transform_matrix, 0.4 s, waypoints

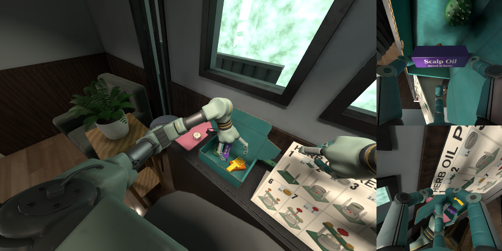R 468 -199 291, 64 9 -77, -73 40 -55, 30, tips 0 -23 147, 20 11 146, -20 11 146. L 513 15 113, -1 -42 -91, 88 43 -21, 97, tips 0 64 146, 49 -30 147, -42 -24 146. Base. Head 27 42. Camera 100 37 607, 65 34 -68, 46 -89 0
right matrix: -0.257 -0.728 0.635 0.468 -0.911 0.402 0.093 -0.199 -0.323 -0.555 -0.767 0.291; gripper: 0.030; thumb: 0.000 -0.023 0.147; index: 0.020 0.011 0.146; middle: -0.020 0.011 0.146
left matrix: -0.483 0.876 -0.009 0.513 0.796 0.435 -0.421 0.015 -0.365 -0.210 -0.907 0.113; gripper: 0.097; thumb: 0.000 0.064 0.146; index: 0.049 -0.030 0.147; middle: -0.042 -0.024 0.146
base: 0.000 0.000 0.000
head: 0.478 0.739

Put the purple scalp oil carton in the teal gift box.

right matrix: -0.257 -0.729 0.635 0.468 -0.911 0.402 0.092 -0.199 -0.322 -0.555 -0.767 0.290; thumb: 0.000 -0.023 0.146; index: 0.020 0.012 0.146
left matrix: -0.484 0.875 -0.008 0.512 0.796 0.436 -0.420 0.014 -0.364 -0.210 -0.907 0.087; gripper: 0.084; thumb: 0.000 0.060 0.146; index: 0.045 -0.025 0.147; middle: -0.043 -0.025 0.146
